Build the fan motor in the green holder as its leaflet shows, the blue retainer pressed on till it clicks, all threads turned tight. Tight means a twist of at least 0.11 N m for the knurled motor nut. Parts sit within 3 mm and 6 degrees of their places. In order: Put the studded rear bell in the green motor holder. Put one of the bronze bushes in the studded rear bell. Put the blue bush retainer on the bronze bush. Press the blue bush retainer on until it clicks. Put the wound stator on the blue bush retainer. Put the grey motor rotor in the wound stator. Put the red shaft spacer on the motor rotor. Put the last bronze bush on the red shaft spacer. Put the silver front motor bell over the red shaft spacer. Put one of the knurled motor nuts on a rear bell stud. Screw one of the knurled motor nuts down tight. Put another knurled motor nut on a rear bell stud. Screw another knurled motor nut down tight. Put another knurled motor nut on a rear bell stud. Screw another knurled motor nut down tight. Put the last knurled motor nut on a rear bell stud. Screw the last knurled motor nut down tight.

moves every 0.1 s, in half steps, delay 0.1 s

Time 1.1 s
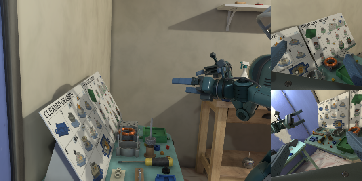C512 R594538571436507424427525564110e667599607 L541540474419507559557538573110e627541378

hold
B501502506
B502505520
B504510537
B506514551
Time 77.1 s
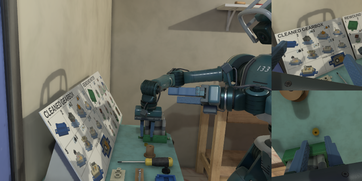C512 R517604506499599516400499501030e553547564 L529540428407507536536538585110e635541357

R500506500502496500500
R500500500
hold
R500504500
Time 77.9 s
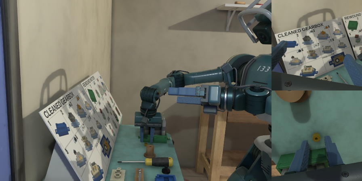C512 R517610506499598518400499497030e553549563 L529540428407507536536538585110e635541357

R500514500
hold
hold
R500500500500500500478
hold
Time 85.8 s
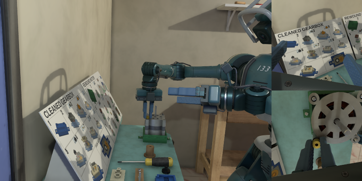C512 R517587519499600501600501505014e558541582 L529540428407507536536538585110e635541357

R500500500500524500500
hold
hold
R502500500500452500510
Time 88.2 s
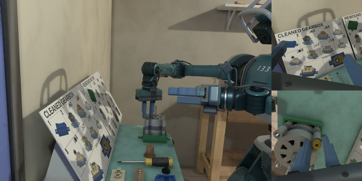C512 R517587519499600501412500452023e558538582 L529540428407507536536538585110e635541357

R500500500500390500500
R500502500500390498500e500494500
R500500500500390500500
R500500500500390500500
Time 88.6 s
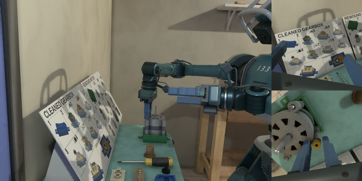C512 R517587519500600501477501403023e558537582 L529540428407507536536538585110e635541357

R500500500500404500485
R500500500500482500500
R500500500500566500500
R500500500500604500500
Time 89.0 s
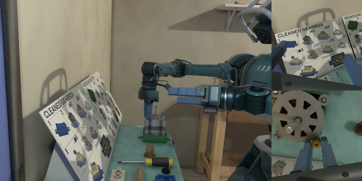C512 R517587519500600501530501405015e558537582 L529540428407507536536538585110e635540357

R500500500500610500500
R500500500500610500500
R500500500500610500500
R500500500500610500500e498496498
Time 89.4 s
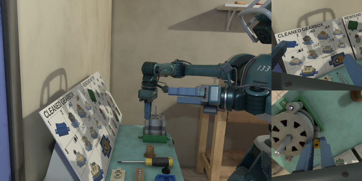C512 R517587519499600501452500412014e558538582 L529540428407507536536538585110e635540357

R500500500500610500500
R500500500500610500500
R500500500500610500500
R500500500500610500500
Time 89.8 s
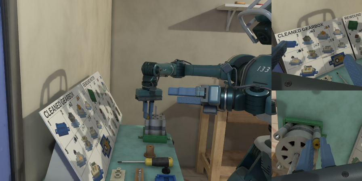C512 R517587519499600501403500476014e558537582 L529540428407507536536538585110e635541357

R500500500500610500500
R500500500500610500500
R500500500500610500500
R500500500500610500500
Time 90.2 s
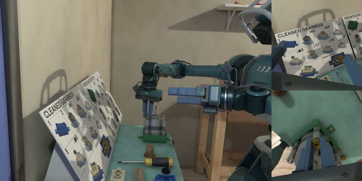C512 R517587519499600501417499556014e558538582 L529540428407507536536538585110e635541357

R500500500500610500500
R500500500500610500500
R500500500500610500500
R500500500500610500500
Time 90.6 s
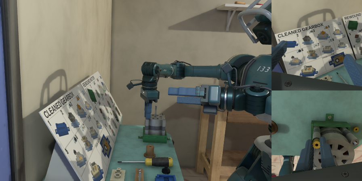C512 R517587519500600501486499599014e558539582 L529540428407507536536538585110e635541357

R500500500500610500500
R500500500500610500500e500498500
R500500500500610500500
R500500500500610500500
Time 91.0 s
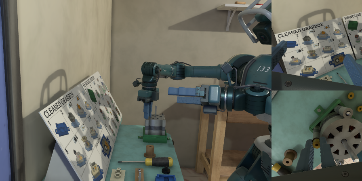C512 R517587519500600501555499584014e558540582 L529540428407507536536538585110e635541357

R500500500500610500500
R500500500500612500500
R500500500500604500500
R500500500500564500500
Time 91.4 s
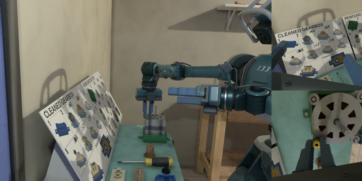C512 R517587519500600501600500505014e558541582 L529540428407507536536538585110e635541357

hold
hold
hold
R500500500500454500510
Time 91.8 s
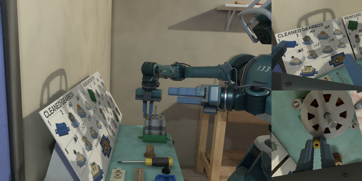C512 R517587519500600501597500477014e558541582 L529540428407507536536538585110e635541357

R500500500500408500500
R500500500500392500500
R500500500500390500500
R500500500500390500500
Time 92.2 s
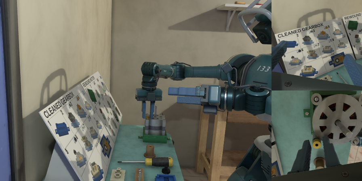C512 R517587519500600501595500530024e558541582 L529540428407507536536538585110e635541357

R500500500500390500500
R500500500500390500500
R500500500500390500500
R500500500500390500500
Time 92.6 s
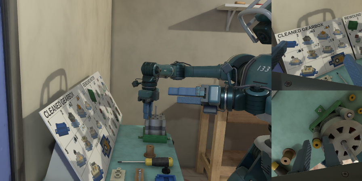C512 R517587519500600501541499591024e558540582 L529540428407507536536538585110e635541357

R500498500498390500500e500490502
R500498500498390500500
R500500500500390502500
R500502500500390500500
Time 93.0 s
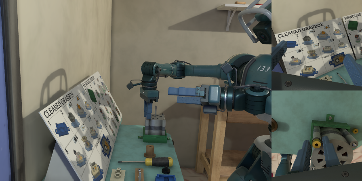C512 R517586519500600501461499592024e558538582 L529540428407507536536538585110e635541357

R500500500500390500500
R500500500500390500500
R500500500500390500500
R500500500500390500500
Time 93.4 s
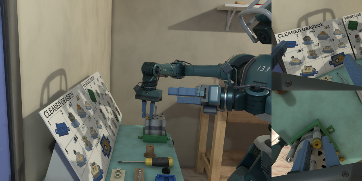C512 R517587519500600501405499532024e558538582 L529540428407507536536538585110e635541357

R500500500500390500500
R500500500500390500500
R500500500500390500500
R500500500500390500500
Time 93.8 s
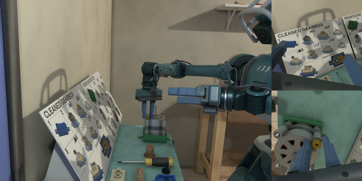C512 R517587519499600501412500452024e558538582 L529540428407507536536538585110e635541357

R500498500500390500500
R500500500500390500500
R500500500500390500500
R500500500500390500500e498490498
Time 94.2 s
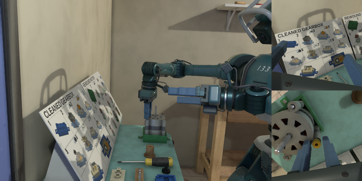C512 R517587519499600501476501403024e558537582 L529540428407507536536538585110e635541357

R500500500500406500484
R500500500500482500500
R500500500500564500500
R500500500500604500500
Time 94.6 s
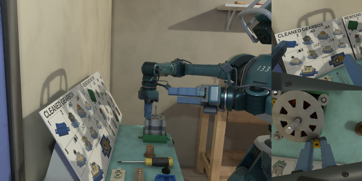C512 R517587519499600501535501406016e558536582 L529540428407507536536538585110e635541357

R500500500500612500500
R500500500500610500500
R500500500500610500500
R500500500500610500500
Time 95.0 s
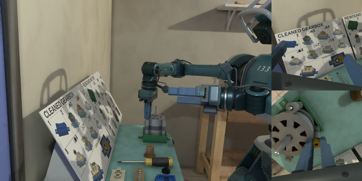C512 R517587519499600501452500412015e558537582 L529540428407507536536538585110e635541357

R500500500500610500500
R500500500500610500500
R500500500500610500500
R500500500500610500500
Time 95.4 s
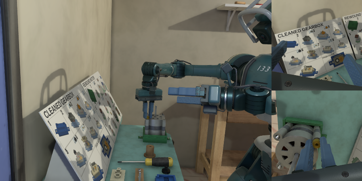C512 R517587519499600501403500476015e558538582 L529540428407507536536538585110e635541357

R500500500500610500500
R500500500500610500500
R500500500500610500500e502496504
R500500500500610500500
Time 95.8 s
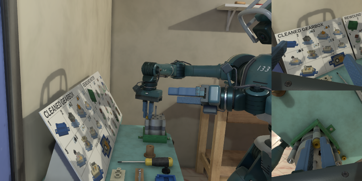C512 R517587519500600501417499556015e558539582 L529540428407507536536538585110e635541357

R500500500500610500500
R500500500500610500500
R500500500500610500500
R500500500500610500500
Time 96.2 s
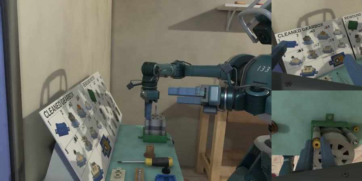C512 R517587519500600501486499599015e558539582 L529540428407507536536538585110e635541357

R500500500500610500500
R500500500500610500500
R500500500500610500500
R500500500500610500500
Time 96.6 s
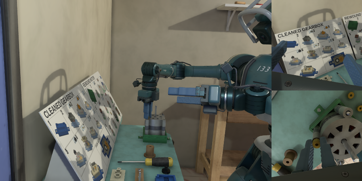C512 R517587519500600501564499577015e558540582 L529540428407507536536538585110e635541357

R500500500500612500500
R500500500500610500500
R500500500500602500500
R500500500500564500500
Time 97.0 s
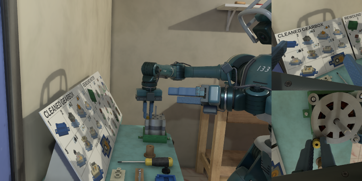C512 R517587519500600501600500505015e558541582 L529540428407507536536538585110e635541357

hold
R500500500500504500500
hold
hold
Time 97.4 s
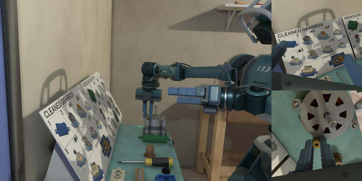C512 R517587519500600501597500476015e558541582 L529540428407507536536538585110e635541357

R500500500500454500510
R500498500500406500509
R500498500500390500500
R500500500500390500500
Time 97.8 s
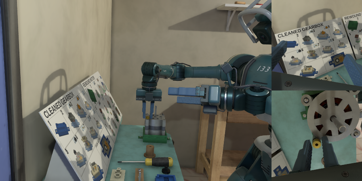C512 R517587519500600501599500510024e558541582 L529540428407507536536538585110e635541357

R500500500500390500500e500488502
R500500500500390500500
R500500502500390502500
R500500500500390500500
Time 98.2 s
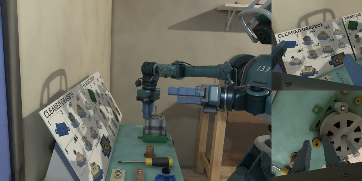C512 R517587519500600501559499580024e558539582 L529540428407507536536538585110e635541357

R500500500500390500500
R500500500500390500500
R500500500500390500500
R500500500500390500500
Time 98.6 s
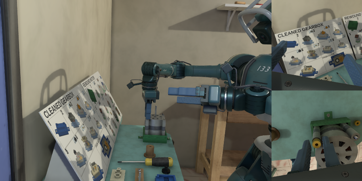C512 R517587519500600501481499598024e558539582 L529540428407507536536538585110e635541357

R500500500500390500500
R500498500500390500500
R500498500500390500500
R500500500498390500500
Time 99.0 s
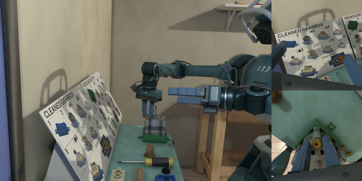C512 R517587519500600501414499552024e558538582 L529540428407507536536538585110e635541357

R500500500500390500500
R500500500500390500500
R500500500500390500500
R500500500500390500500
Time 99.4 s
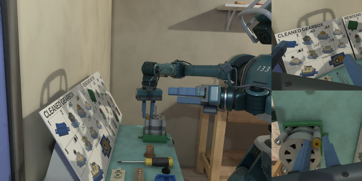C512 R517586519499600501404500471024e558538582 L529540428407507536536538585110e635541357

R500498500500390500500e498490498
R500498500500388500500
R500500500500390500500
R500502500500390500500
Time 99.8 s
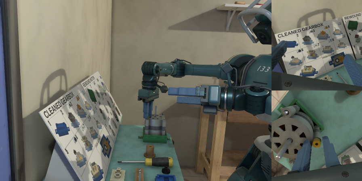C512 R517586519499600501457500410024e558537582 L529540428407507536536538585110e635541357

R500500500500390500500
R500500500500406500485
R500500500500482500500
R500500500500564500500
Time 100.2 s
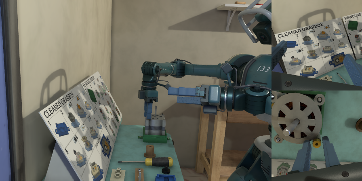C512 R518586519500600501534501406019e558537582 L529540428407507536536538585110e635541357

R500500500500602500500
R500500500500610500500
R500500500500612500500
R500500500500610500500
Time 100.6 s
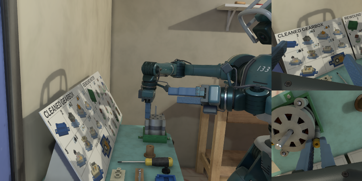C512 R517586519499600501472500404014e558537582 L529540428407507536536538585110e635541357

R500500500500610500500e500496500
R500500500500610500500
R500500500500610500500
R500500500500610500500
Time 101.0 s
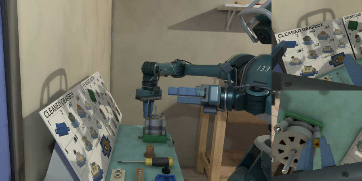C512 R517586519499600501410500457014e558537582 L529540428407507536536538585110e635541357

R500500500500610500500
R500500500500610500500
R500500500500610500500
R500500500500610500500
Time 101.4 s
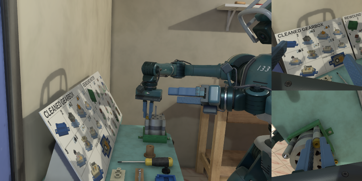C512 R517586519499600501407499537014e558538582 L529540428407507536536538585110e635541357

R500500500500610500500
R500500500498610500500
R500500500498610500500
R500500500500612500500
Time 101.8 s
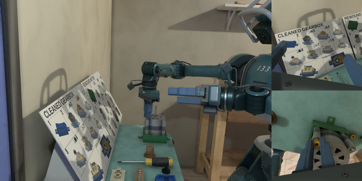C512 R517586519499600501465499594014e558539582 L529540428407507536536538585110e635541357

R502500500500612500500e498496498
R502500500500610500500
R500500500500610498500
R500500500500610498500
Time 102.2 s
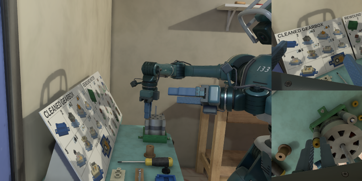C512 R517586519499600501547500588014e558539582 L528540428407507536536538585110e635541357

R500500500500610500500
R500500500500610500500
R500500500500610500500
R500500500500602500500
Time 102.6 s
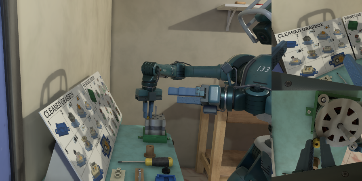C512 R517586519500600501597500525014e558540582 L529540428407507536536538585110e635541357

R500498500500564500500
hold
R500498500500504500500
hold
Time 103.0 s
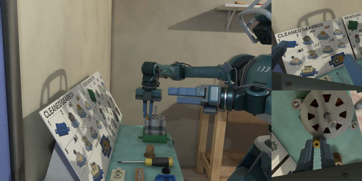C512 R517586519500600501597501477014e558541582 L529540428407507536536538585110e635541357

hold
R500498500500454500510
R500498500500406500500
R500498500500390500500
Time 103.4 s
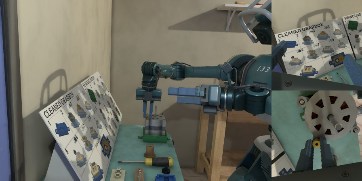C512 R517586519500600501600500500019e558541582 L529540428407507536536538585110e635541357

R500502500500390500500
R500502500500390500500
R500500500500390500500
R500500500500390500500
